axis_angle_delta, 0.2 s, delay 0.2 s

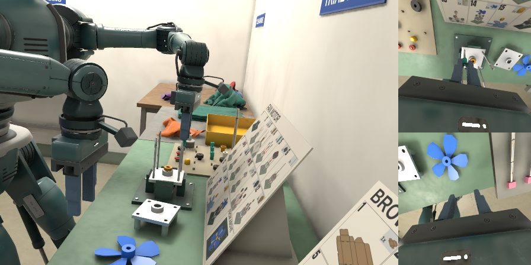R 361 -300 125, 1 1 -100, 1 -100 -1, 43. L 468 62 164, -1 -1 -100, -1 -100 1, 12. Base. Camera 613 -819 421, -12 96 -27, 98 15 11

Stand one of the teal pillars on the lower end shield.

left position: 0.0 0.0 -4.7; rotation: -0.48 -0.85 -0.20 0.1; gripper: 0.0
base: 0.0 0.0 0.0
